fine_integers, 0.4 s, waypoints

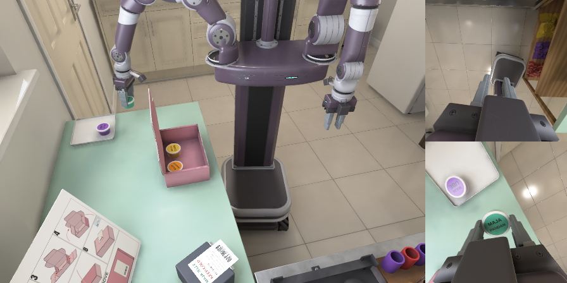R 49 -612 119, 0 -11 -99, -99 14 -1, 59. L 286 211 155, 1 1 -100, 8 -100 -1, 30. Base. Camera 1096 -190 833, -73 -4 -68, -2 100 -3
4865,-61153,11868,20061,-23200,1257,5863,28575,21052,15487,-31332,-1279,-90,2975,0,0,0

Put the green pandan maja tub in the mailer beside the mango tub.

7226,-46275,14709,19237,-24264,991,5469,28590,21044,15478,-31354,-1281,-82,2975,0,-4,-1
